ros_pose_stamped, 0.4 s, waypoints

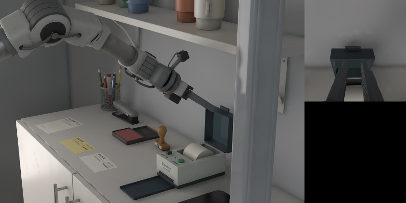R 0 -792 1066, -10 -81 -58, -99 12 0, 23. Camera -1090 57 1532, 81 -49 -31, -52 -85 -1
pose: {position: {x: -0.0005, y: -0.7923, z: 1.0664}, orientation: {x: 0.591, y: -0.662, z: 0.305, w: 0.345}}
gripper: {position: 0.0231}

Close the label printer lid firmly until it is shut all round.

pose: {position: {x: -0.0004, y: -0.8620, z: 1.0658}, orientation: {x: 0.581, y: -0.669, z: 0.304, w: 0.351}}
gripper: {position: 0.0000}
